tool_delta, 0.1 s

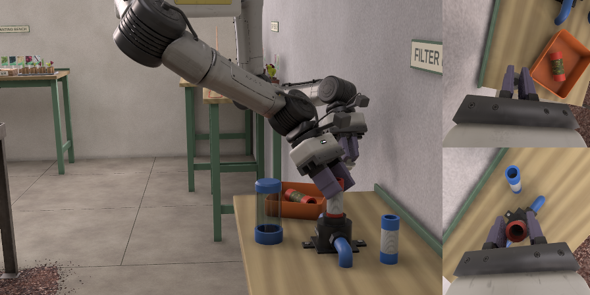R 217 323 1065, 48 77 -42, -66 0 -75, 38. L 303 333 1360, 7 80 -59, -99 0 -13, 12. Camera 445, 0 22 98, 100 2 0

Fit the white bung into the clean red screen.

R501500500500500500503 L501500500500500500488
